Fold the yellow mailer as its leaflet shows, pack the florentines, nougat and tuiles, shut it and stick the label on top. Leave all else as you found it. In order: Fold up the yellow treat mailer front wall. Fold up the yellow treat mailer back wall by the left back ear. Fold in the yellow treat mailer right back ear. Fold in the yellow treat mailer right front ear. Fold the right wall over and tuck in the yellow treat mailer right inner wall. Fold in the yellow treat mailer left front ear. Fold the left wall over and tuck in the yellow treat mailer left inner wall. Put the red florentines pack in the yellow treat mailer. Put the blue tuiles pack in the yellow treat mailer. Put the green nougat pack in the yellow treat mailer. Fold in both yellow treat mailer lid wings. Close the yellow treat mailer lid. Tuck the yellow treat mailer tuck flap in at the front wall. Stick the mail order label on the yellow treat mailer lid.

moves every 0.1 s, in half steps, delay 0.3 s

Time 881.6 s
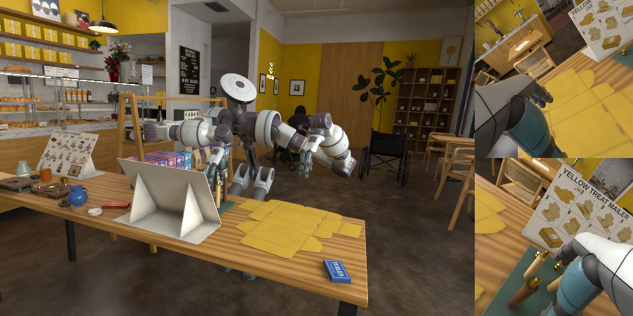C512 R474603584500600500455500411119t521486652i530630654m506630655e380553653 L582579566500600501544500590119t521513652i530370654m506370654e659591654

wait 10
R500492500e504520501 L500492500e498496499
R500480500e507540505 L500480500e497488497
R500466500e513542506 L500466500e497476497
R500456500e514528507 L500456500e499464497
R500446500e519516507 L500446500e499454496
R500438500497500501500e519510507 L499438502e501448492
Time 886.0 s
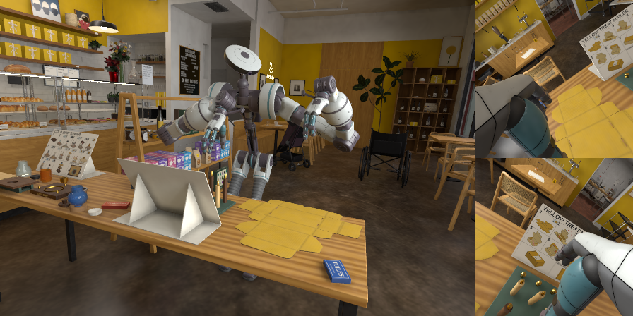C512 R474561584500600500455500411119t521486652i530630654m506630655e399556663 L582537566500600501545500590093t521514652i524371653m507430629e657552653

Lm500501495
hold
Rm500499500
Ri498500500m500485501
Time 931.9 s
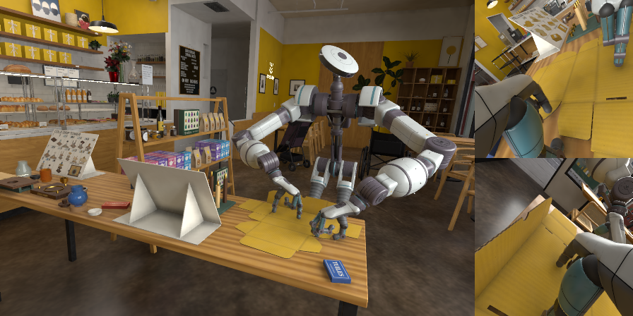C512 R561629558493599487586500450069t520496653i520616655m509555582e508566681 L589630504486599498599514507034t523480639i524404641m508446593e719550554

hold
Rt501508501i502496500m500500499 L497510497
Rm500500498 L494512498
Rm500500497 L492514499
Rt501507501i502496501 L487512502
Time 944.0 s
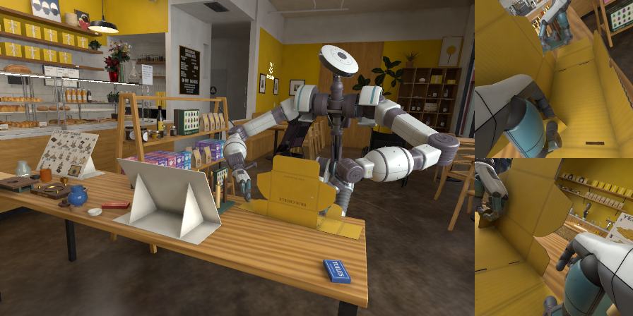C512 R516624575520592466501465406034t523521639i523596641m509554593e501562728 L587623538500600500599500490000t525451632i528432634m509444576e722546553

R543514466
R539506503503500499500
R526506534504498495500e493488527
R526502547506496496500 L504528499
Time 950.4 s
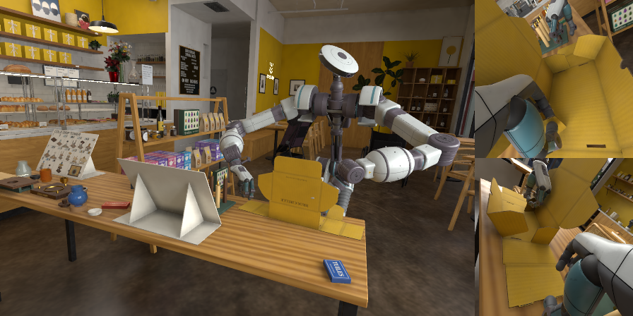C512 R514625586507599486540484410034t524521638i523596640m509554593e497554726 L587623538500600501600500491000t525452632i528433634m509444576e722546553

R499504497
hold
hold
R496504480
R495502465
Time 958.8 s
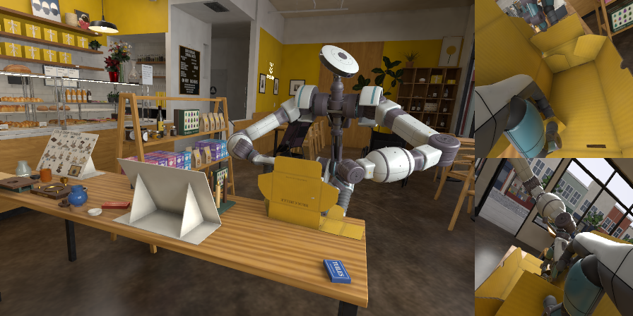C512 R550597568539589475574454451034t524521639i523596640m509554593e504567701 L587623538500600501600500490000t525452632i528433634m509444576e722546552

R422512543e491484539
R422516543e489484537
R422524541e493488532
R429536539e497496527
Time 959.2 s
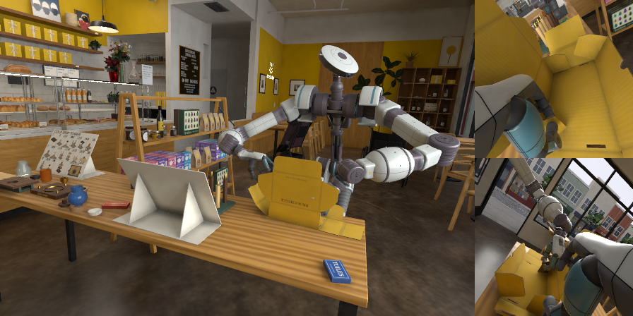C512 R533595579538589475575455451034t524521639i523596640m509554593e500562710 L587623538500600501600500490000t525452632i528433634m509444576e722546553

R450528523
R476518509
hold
hold
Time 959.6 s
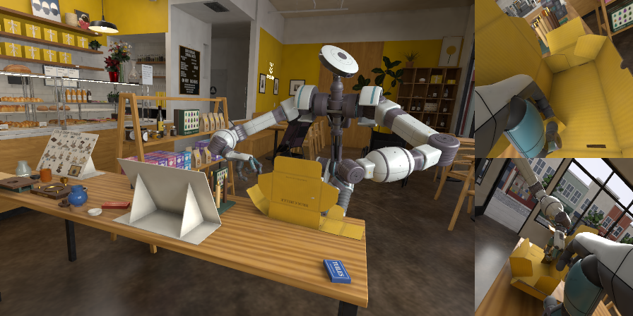C512 R518599587538589475575455451034t523521639i523596640m509554593e498559717 L587623538500600501600500490000t525452632i528433634m509444576e722546553

R501504509509514503500t499497504i499502504
R503504522517526506500t498494510i498505510
R504504531519532507500t498493512i498508513
R507502530519532507500t500492510i500506509
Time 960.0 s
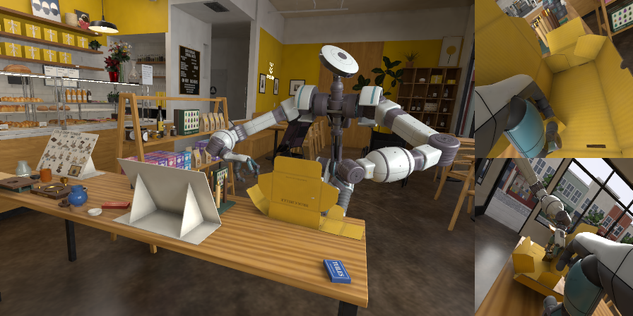C512 R517600588538589476574455450034t523521639i523596641m509554593e498560718 L587623538500600501600500490000t525452632i528433634m509444576e722546553

R507504530519534507500t502493505i500506504
R505502527518534508500t500495502i500505501
R505504529519532507500t500497500
R505504527519532507500t499498500
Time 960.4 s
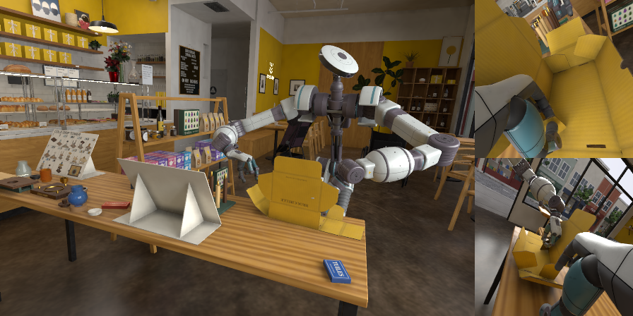C512 R518601595528594481563467430049t522511652i521605654m509554593e496553729 L587623538500600501600500490000t525452632i528433634m509444576e722546553

R503504527521532507500e489450532
R505504527521532507500
R505506529519532507500
R505510529519532507500
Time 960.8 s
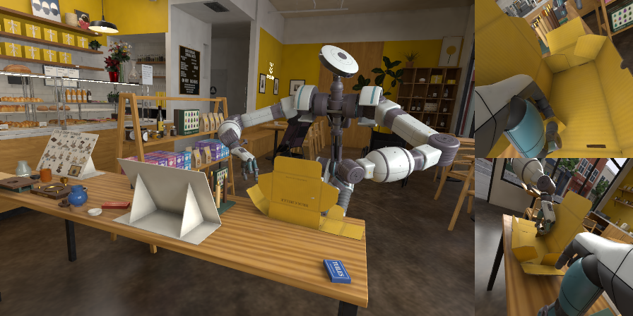C512 R519601601519597489546481413055t522507653i521610655m509554593e494544739 L587623538500600501600500490000t525452632i528433634m509444576e722546553

R502518524517530506500
R504528514513524505500
R508550503509514503500
R515562493
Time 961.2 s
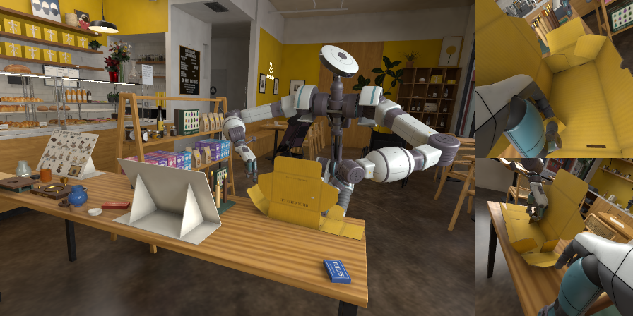C512 R520602608513599498526495404055t522506653i521610655m509554593e493536744 L587623538500600501600500490000t525452632i528433634m509444576e722546553

R533552480498506499500
R550530473492512499500
R558518474487520500500
R557514477485526501500
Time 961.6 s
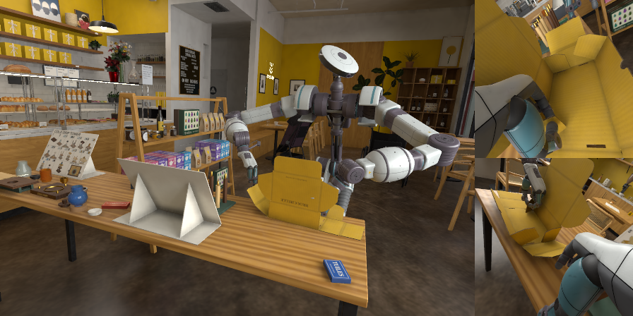C512 R522611609511599502517500402055t522506653i521610655m509554593e493539743 L587623538500600501600500490000t525452632i528433634m509444576e722546553

R550502479483526500500
R545490482483526500500
R547482480485526501500
R550480479485526501500i501500500e520548496
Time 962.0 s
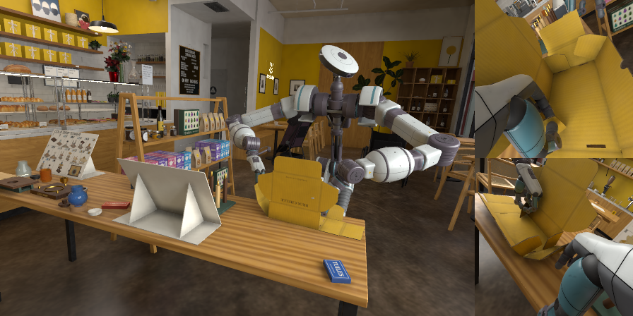C512 R534615604511599492502492400055t522506653i521610655m509554593e495546742 L587623538500600501600500490000t525452632i528433634m509444576e722546553

R551484475484528503500
R551490475482530504500
R553496474482530504500
R551500475483530507500i500501500
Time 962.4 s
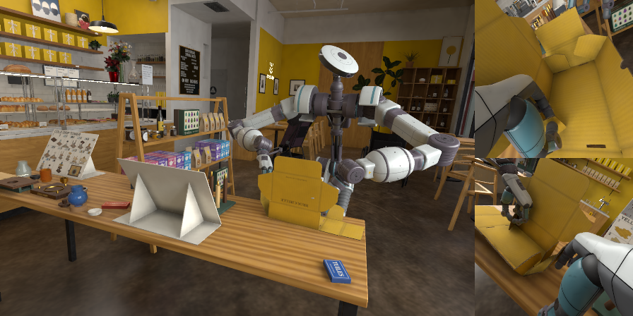C512 R543610599508598479485481403055t522506653i521609655m509554593e499554743 L587623538500600501600500490000t525452632i528433634m509444576e722546553

R539508478482526509500
R529514483479524512500
R522518486476522513500e566576506
R521520488476522515500e572574506
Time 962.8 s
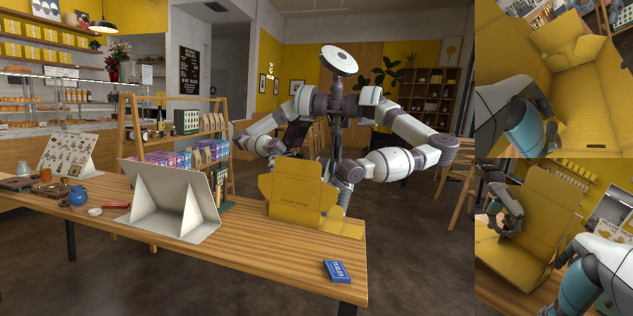C512 R553609594499594467466468411055t522506653i522609655m509554593e508572739 L587623538500600501600500490000t525452632i528433634m509444576e722546553

R520520486476520515500
R517518482479520512500
R506508470497512503500
R494498456513502492500
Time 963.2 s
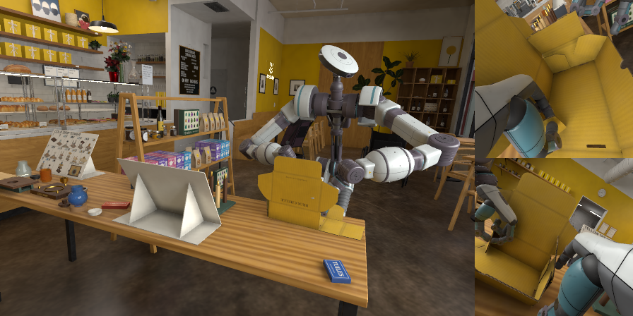C512 R557611591485587453456451424055t522506653i521610655m509554593e522587739 L587623538500600501600500490000t525452632i528433634m509444576e722546553

R484492448522496486500
R485494452522494486500
R489494458515492493500e470484445 L501530504
R492500463510488497500
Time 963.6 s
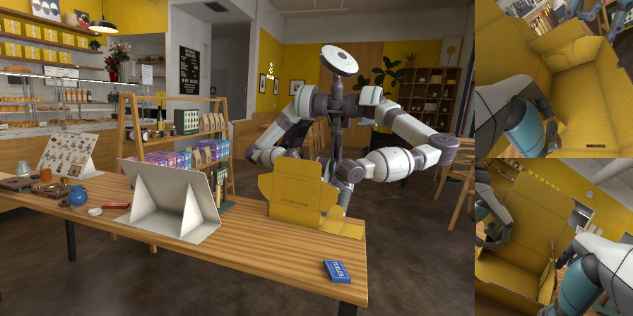C512 R558611585482586453451451428056t522506653i521610655m509554593e530596735 L587623538501600501600500490000t525452632i528433634m509444576e722546553

R497504472506480500500i501500500
R503504480506470502500t500501500
R507506486508462503500
R511508487510460501500 L501528504
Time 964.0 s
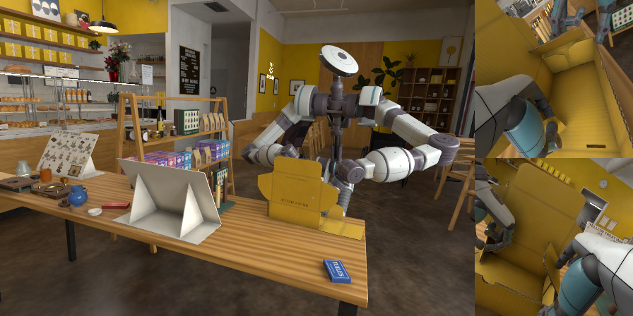C512 R557609578489591460453459421056t521506653i521610654m509554593e525593724 L587623538500600501600500491000t525452632i528433633m509444576e722546553

R512510485515462499500i502498500
R512512485522466499500i502497500e449440465
R507514486527474501500
R505516487529482502500t500502500i501497501
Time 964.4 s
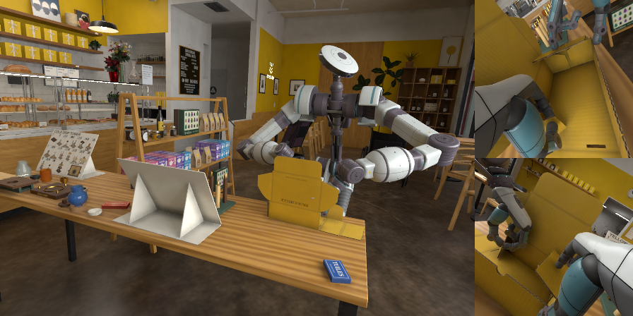C512 R559610576496593463475463411057t521505653i521612654m509554593e517585723 L587623538500600501600500491000t525452632i528433633m509444576e722546553

R503514491521490501500
hold
R496504499503498499500
Ri500498500
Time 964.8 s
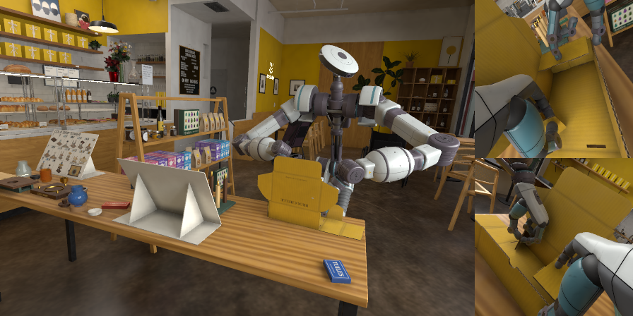C512 R561612575500598479490479403056t521506653i522610654m509554593e509576714 L587623538501600501600500491000t525452632i528433633m509444576e722546553

R497504497i500497500
hold
R498506495506500502500
R498508495513500505500
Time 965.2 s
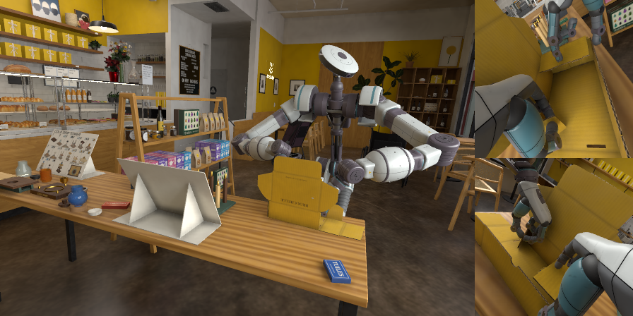C512 R561612575500598480492480402055t522506653i522610655m509554593e508575712 L587623538501600501600499490000t525452632i528433633m509444576e722546553

R498512493519500507500
R499514491523500508500i499498500
R500514489523500508500
R499514491523502508500
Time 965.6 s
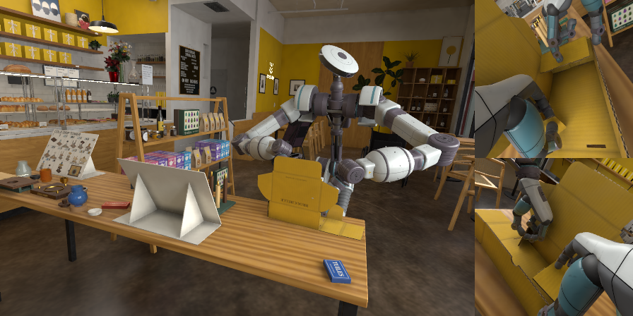C512 R561613575498599485492485401055t522506653i522610655m509554593e508575710 L587623538501600501600499490000t525452632i528433633m509444576e722546553

R498516493525502509500
R498514493524504510500
R499514491524504510500t499501500
R498514493522506510500
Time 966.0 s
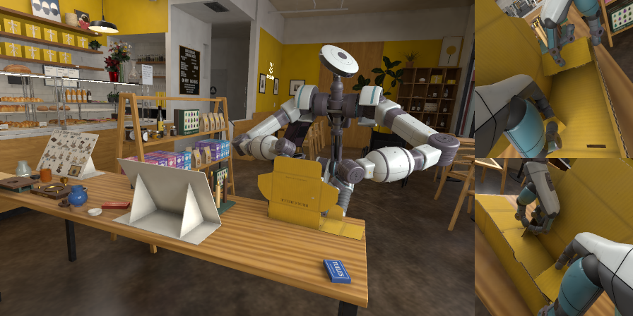C512 R561615574492600500492499400055t522506653i521609654m509554593e509574701 L587623537501600501600499490000t525452632i528433633m509444576e722546553

R496514494522506510500i501500501
R496514494522506510500e509492450
R496518494524508510500
R494520494530512512500
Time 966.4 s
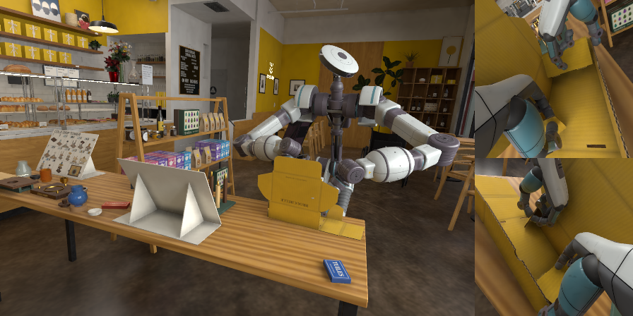C512 R560617574486598515488513402054t521507653i521608655m509554593e511574690 L587623537501600501600499490000t525452632i528433633m509444576e722546553

R491524495531516513500t499500501i499500500
R489520494530518512500t500503500i499501499m500500499
R488518498521520512500m500500498
R485514499511520510500m500500497
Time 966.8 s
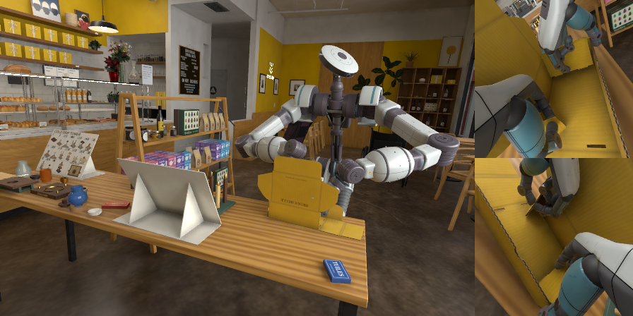C512 R559620574480592533480529406055t521506653i522609655m509554593e514573679 L587623537501600501600499490000t525452632i528433633m509444576e722546552

R483512500503522510500m500500497
R483508500500522506500i499500500
R487506502499518504500t501502500i499500500
hold
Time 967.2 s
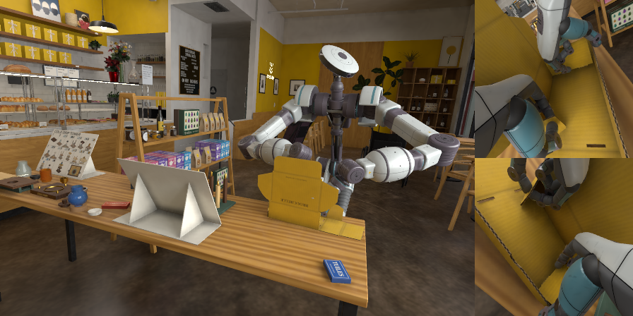C512 R558621575479586546466537414056t521506653i523611654m509554590e518573670 L587623538501600501600499490000t525452632i528433633m509444576e722546552

Rm500500501
hold
Rm500500502
Ri497500500
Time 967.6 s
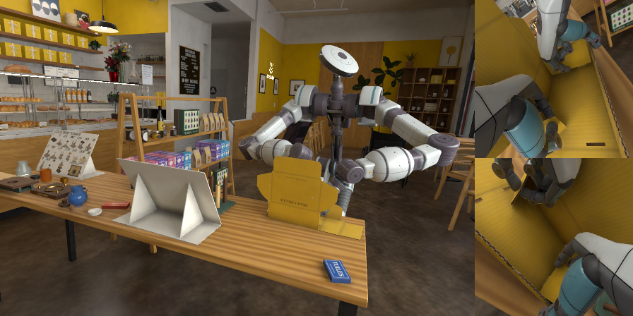C512 R557622575481587546459536416056t521507653i524612655m509554589e519574670 L587623538501600501599499490000t525452632i528433633m509444576e721546552

R489502500497506503500
R489500500492508506500
R491494501482508509500t500499501i497498500
R493490502475506510500t500498500i498495500m500500502
R493486502467504510500i497495500
R492486504465504505500t500499500
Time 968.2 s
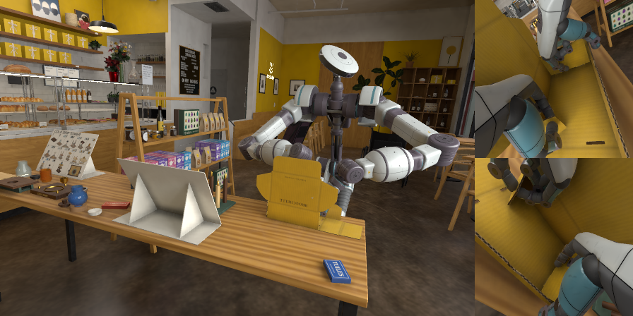C512 R557621575480588543456532416055t521508653i524614655m509554591e519574670 L587623538501600501599499490000t525452632i528433633m509444576e721546552

R494486506463504498500i496498499
R492488506465504490500
R492490506470504483500
R493494502476502479500
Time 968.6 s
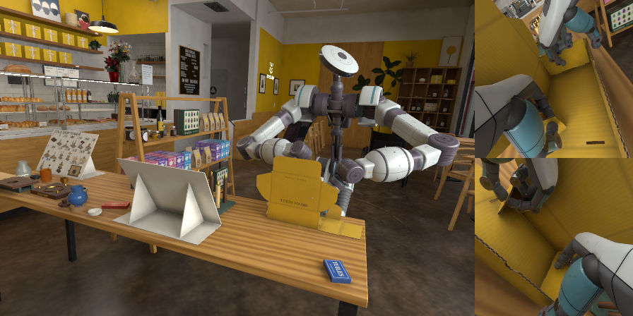C512 R556619575477594524454511412055t521506653i523608655m509554593e516575678 L587623538501600501599499490000t525452632i528433633m509444576e721546552

R493496502482502479500i498501500
R494500500487500483500i498502500
R494500498491500489500i499502500
R494502498
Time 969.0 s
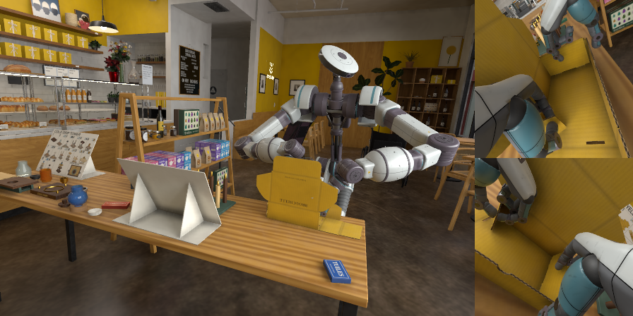C512 R556617575489599505453499412054t521506653i521607654m509554593e513577691 L587623538501600501599499490000t525452632i528433633m509444576e721546552

Ri500503500
hold
hold
Ri500503500
